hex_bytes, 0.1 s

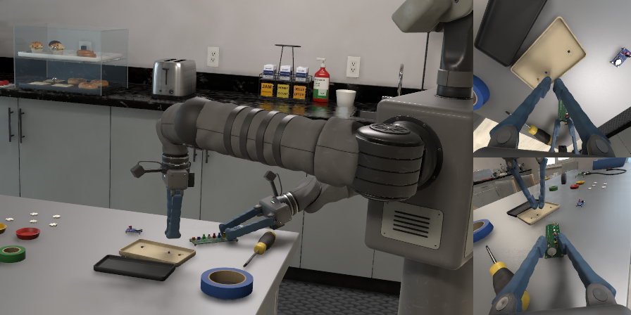R 8 590 1724, -86 32 -39, -42 0 91, 24. L -126 564 1623, 0 100 -1, -24 1 97, 6. Camera 615, 1 22 97, 100 -5 0

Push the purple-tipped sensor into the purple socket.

8007FF801800800800CE88247EA824802808815EF7
